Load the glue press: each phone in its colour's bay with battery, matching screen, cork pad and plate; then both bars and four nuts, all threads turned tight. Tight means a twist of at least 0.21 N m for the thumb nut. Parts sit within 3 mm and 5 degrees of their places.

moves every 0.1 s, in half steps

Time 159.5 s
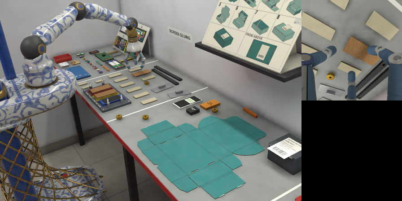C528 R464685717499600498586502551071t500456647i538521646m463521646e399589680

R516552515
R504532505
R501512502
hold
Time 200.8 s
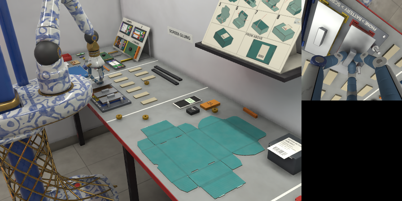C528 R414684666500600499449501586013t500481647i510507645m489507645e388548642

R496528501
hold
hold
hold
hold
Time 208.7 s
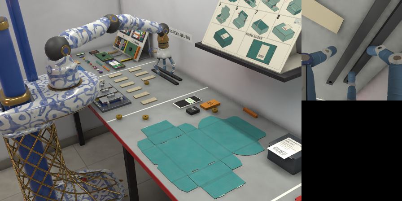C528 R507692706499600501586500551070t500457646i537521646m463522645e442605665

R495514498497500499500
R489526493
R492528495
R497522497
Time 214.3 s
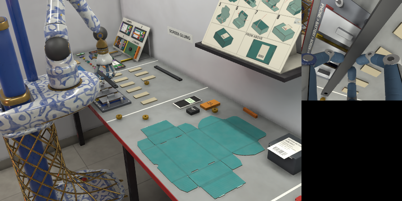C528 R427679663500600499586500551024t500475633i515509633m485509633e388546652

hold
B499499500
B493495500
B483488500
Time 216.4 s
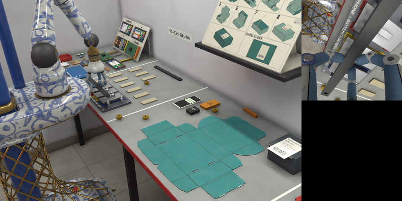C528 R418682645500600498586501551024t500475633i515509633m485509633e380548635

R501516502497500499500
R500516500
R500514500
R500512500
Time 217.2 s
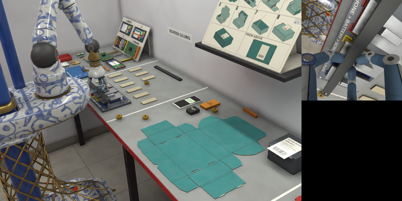C528 R418690645501600497586501551024t500475633i515509633m485509633e384553640

R500518500
R500512500
hold
R500500500
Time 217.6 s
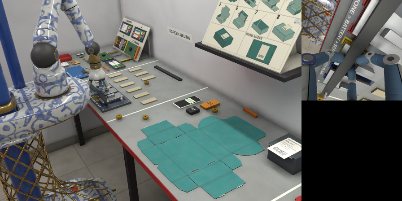C528 R418693645501600497586501551024t500475633i515509633m485509633e387555641

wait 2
Rt500503498i500498499m500498499
Rt500499500i499500500m501500500
Ri501501500m499501500
Rt500498500i502501500m498501500
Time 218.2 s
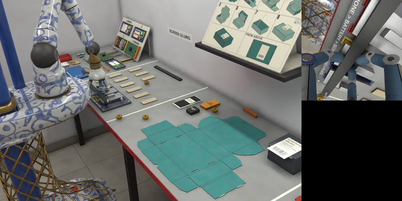C528 R418692645501600497586501551026t500474633i515510633m484510633e387555641

Rt500498500i503501500m497501500
Rt500497500i503501500m497501500
Rt500497500i507503500m493503500
Rt500499500
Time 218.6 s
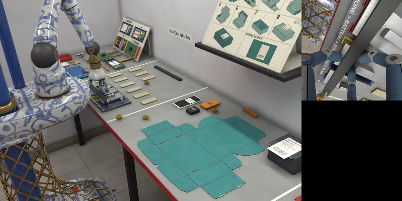C528 R418692645501600497586501551035t500471633i520512633m480512633e387555641

R500492500t500502500
R500476500t500502499m498501500
R503458503t500497499i505503500m496503500
R512442509e455476476
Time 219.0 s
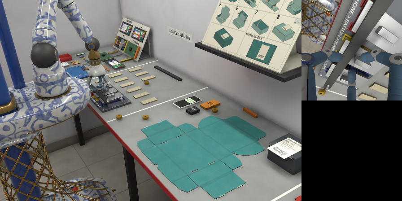C528 R418686645501600497586501551042t500470632i525515633m475514633e383551639

R523446517i504502500e462484484
R535466526t500499500e487500500
R534484524e502508510
R519494512e502506506
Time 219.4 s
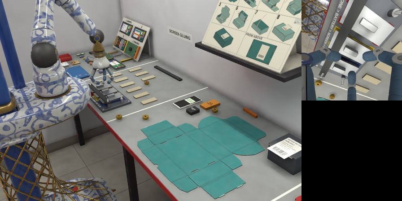C528 R425679650500600497586501551047t500468632i527516633m473516633e379550638

Re501502502
hold
hold
hold
B501500500
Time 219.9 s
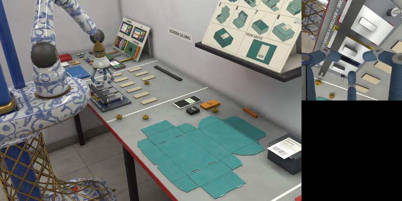C528 R425679650501600497586501551047t500468632i527516633m473516633e379550638

B503501500
R500500500 B504501500
B505501500
B506501500
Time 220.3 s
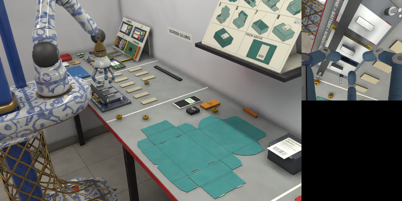C528 R426679651501600497586501551047t500468632i527516633m473516633e380550639

B507501500
B508502500
B508502500
B509502500
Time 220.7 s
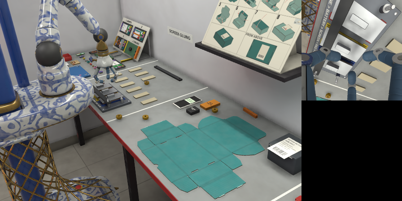C528 R429679654501600497586501551047t500468632i527516633m473516633e383550641

B510502500
B510502500
B510502500
B510502500
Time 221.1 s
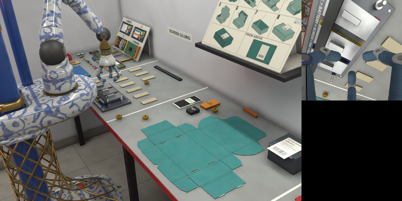C528 R432679656501600497586501551047t500468632i527516633m473516633e386550644

R500500500 B510502500
B510502500
B509502500
B508502500
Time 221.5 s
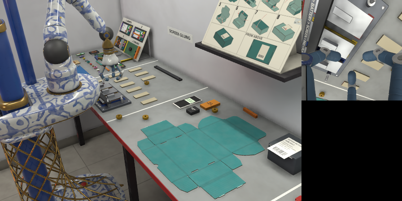C528 R436679659501600497586501551047t500468632i527516633m473516633e390550647

B507502500
B507501500
B506501500
B505501500
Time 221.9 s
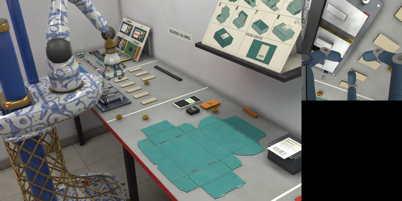C528 R438679661501600497586501551047t500468632i527516633m473516633e392550649

B503501500
B502501500
hold
hold
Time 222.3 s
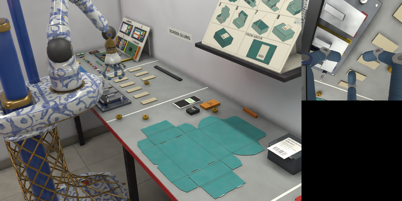C528 R438679662501600497586501551047t500468632i527516633m473516633e393550650

hold
hold
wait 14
R508484497
R518470496
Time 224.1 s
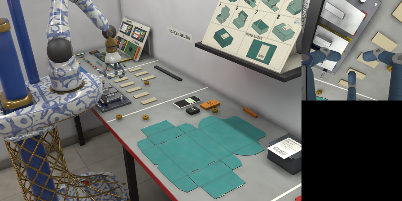C528 R440677661501600497586501551047t500468632i527516633m473516633e393550649

R535476492
R549488489
R535494492
hold
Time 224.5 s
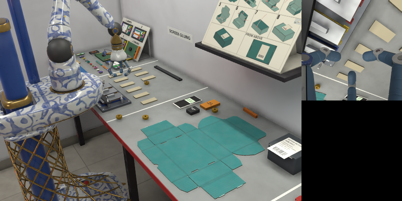C528 R447674660500600497586501551047t500468632i527516633m473516633e397549648

hold
hold
hold
B497503500
B490507500
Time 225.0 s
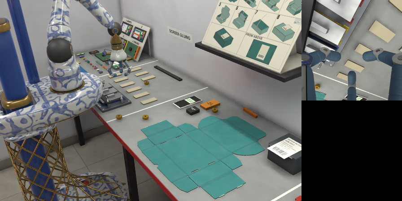C528 R447674660501600497586501551047t500468632i527516633m473516633e396549648

B484512500
B478517500
B473521500
B470524500
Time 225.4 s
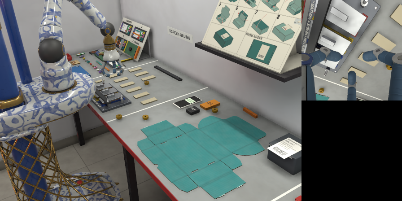C528 R435674662501600497586501551047t500468632i527516633m473516633e384549650

B469525500
B468525500
B469524500
B471522500
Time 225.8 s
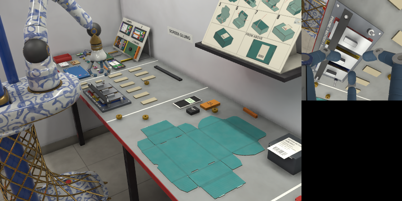C528 R417674664501600497586501551047t500468632i527516633m473516633e367549653

B475519500
B480515500
B487510500
B494505500
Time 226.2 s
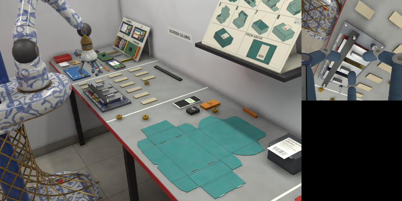C528 R406674666501600497586501551047t500468632i527516633m473516633e356549654

B500504500
B507510500
B514519500
B520528500
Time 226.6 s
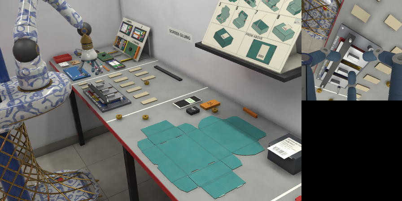C528 R406674669501600497586501551047t500468632i527516633m473516633e356549659

B526536500
B530543500
B534548500
B536551500
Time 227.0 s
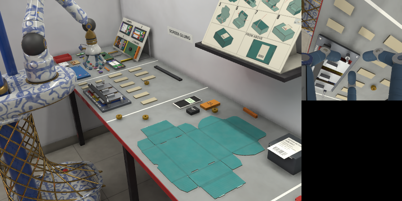C528 R409674693501600497586501551047t500468632i527516633m473516633e359549682

B537552500
B537552500
B535549500
B532545500
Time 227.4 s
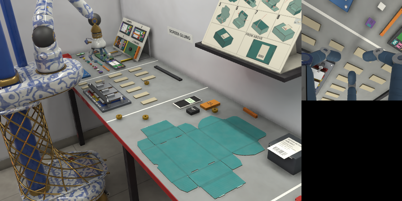C528 R412674721501600497586501551047t500468632i527516633m473516633e362549710

B528539500
B524533500
B518525500
B511516500
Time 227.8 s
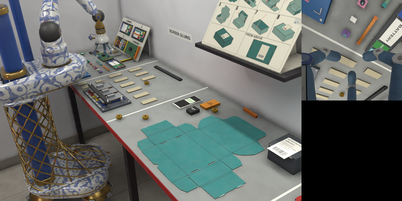C528 R414674740501600497586501551047t500468632i527516633m473516633e364549728

hold
hold
hold
hold
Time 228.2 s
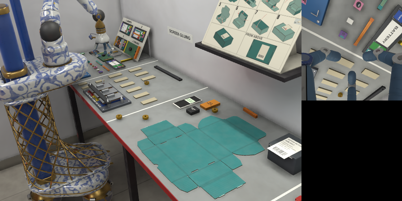C528 R414674741501600497586501551047t500468632i527516633m473516633e364549729

hold
R527500492
R555500487
R579500482
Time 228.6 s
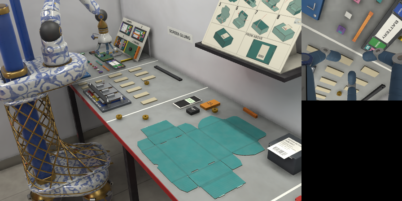C528 R420674740500600497586501551047t500468632i527516633m473516633e368550730

R594500479
R602498476
R604498475502498499500e567528508
R602500476
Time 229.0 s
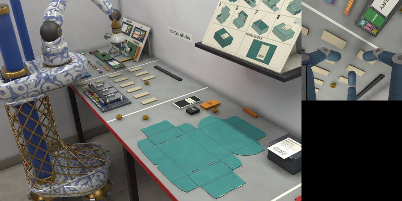C528 R442674735500600498586501552047t500468632i527516633m473516633e383555732

R602500476
R604500475
R604500475
R603500478501498497500
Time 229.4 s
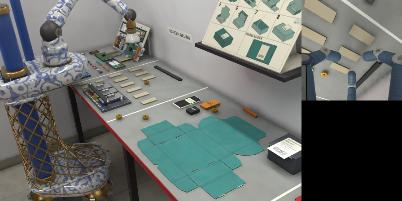C528 R465674730500600498586501552047t500468632i527516633m473516633e400563731

R601498479
R600498477e568548482
R602500476502500499500e570554477
R604500477502498499500e573558467
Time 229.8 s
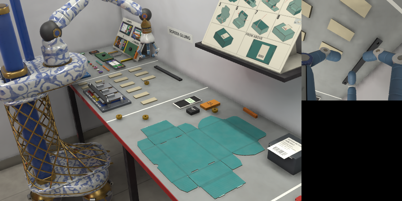C528 R487674725500600498585501553047t500468632i527516633m473516633e415574726

R603502478e572562459
R599516479e570574452
R589534481503500497500e566582448
R559562487
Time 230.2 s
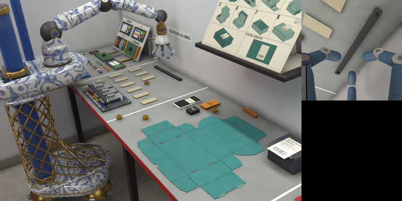C528 R508678720499600499585501553047t500468632i527516633m473516633e431591716

R530582495
R511578500
R503560501
R501532502
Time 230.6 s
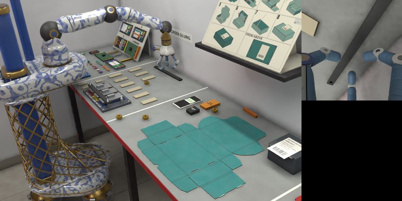C528 R512694719500600500585500553047t500468632i527516633m473516633e436604712

hold
hold
hold
hold
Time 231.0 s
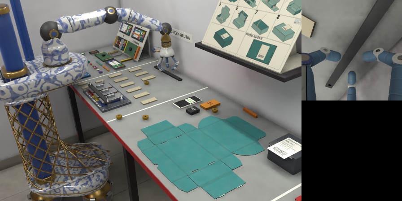C528 R512695719500600500585500553047t500468632i527516633m473516633e436604712

R501514502500498500500
R501530502
R500532500
R500524500t500502501i497498500m503498500
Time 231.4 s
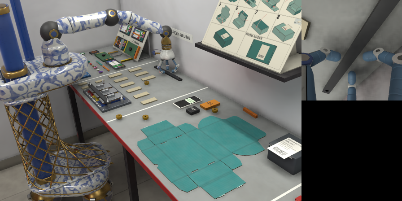C528 R513700719500600500584500554047t500468632i527516633m473516633e437608711

R500514500t500508501i493496500m507495500
R500510500t500511500i489494500m511493500
Rt500510500i489494500m511493500
Rt500508500i490494500m511494500
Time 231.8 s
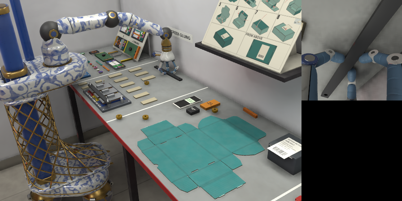C528 R513702719501600500584500554028t500477633i519512633m482511633e437610710

Rt500499499i495496499m501499499
Rt500501497i499498497m501497497
R500504500i500497497m501497496
R500492500i501498498m501497498
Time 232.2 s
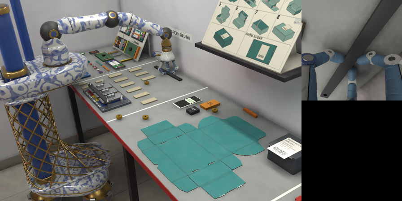C528 R513702719500600500584500554025t500476632i516511632m484510632e437610710

R500478500
R498462501t500503499m500497499
R498448501500504500500
R497432497501520502500
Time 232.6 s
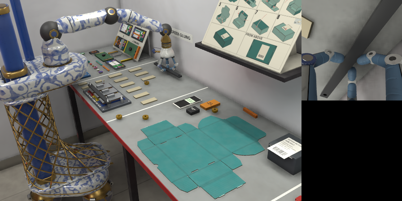C528 R513695720501600500585499553025t500475632i516510631m484510632e436604712

R490422491501538502500e484448514
R474432475500554500500e472436527
R456448461500566500500i501497500m499497500e462428531
R444470450498574501500
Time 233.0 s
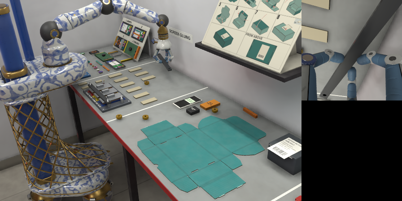C528 R507681715500600501599499517026t500475633i516510631m484510632e431590716

R441488447498578501500
R441498449498580501500
R443500448499580503500
R446500451501580502500e477484519
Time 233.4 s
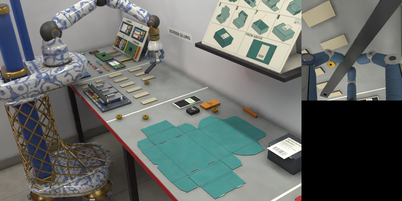C528 R496679705500600500594500465026t500475633i517510632m484509632e424580721

R450498454500580500500
R448500455498580501500
R450500454499580503500
R450498454499580503500
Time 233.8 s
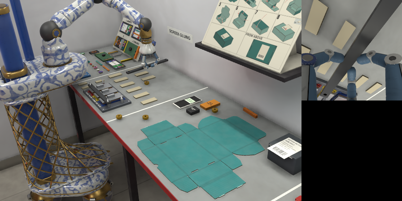C528 R483679693500600500550500413026t500475633i517510632m484509632e419577724

R448498455498580501500e486496514
R447498453498580501500e486500514
R449500453500578500500e490498508
R446500451500578500500
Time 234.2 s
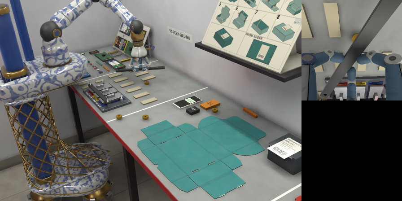C528 R472679683500600500491500400026t500475633i517510632m484509632e417576726

R444500450498580501500
R441498447498578501500
R437498444500576500500e501500497
R441498447501564502500
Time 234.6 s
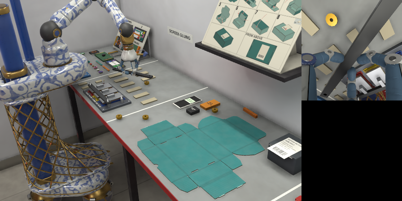C528 R459679671500600500436500423026t500475633i517510632m483509632e416574726

R447500453499552503500
R456500461498540501500
R466498470498526501500
R481498483498512501500
